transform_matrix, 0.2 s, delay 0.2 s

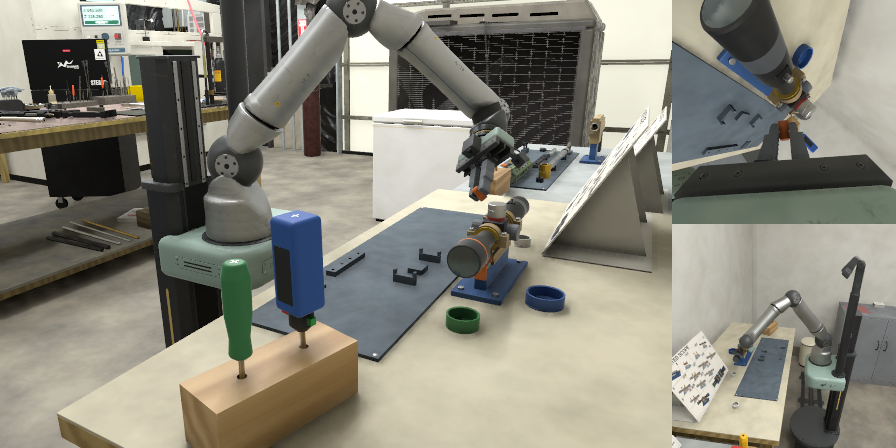R 527 113 139, 17 -82 -54, 74 -26 62, 14. Base. Camera 785 -859 378, -48 82 -30, 87 50 -2
matrix: 0.647 0.745 0.165 0.527 0.505 -0.256 -0.825 0.113 -0.572 0.617 -0.541 0.139; gripper: 0.014
base: 0.000 0.000 0.000

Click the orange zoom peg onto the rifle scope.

matrix: 0.132 0.969 0.210 0.562 0.431 0.135 -0.892 0.153 -0.893 0.208 -0.400 0.151; gripper: 0.000
